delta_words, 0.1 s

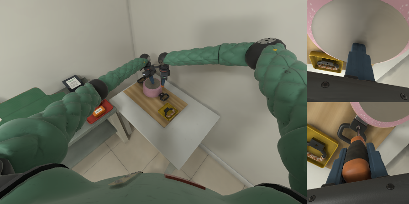R 73 715 711, 0 100 0, -3 0 100, 29. L -5 797 791, 30 90 -30, 71 0 71, 0. Base. Head 5 53. Camera 1662, 0 81 59, 100 0 0

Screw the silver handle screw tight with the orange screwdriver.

R down 1 away 1 ccw 7 close 29 L down 1 away 1 tipaway 0 B500500500 E500500
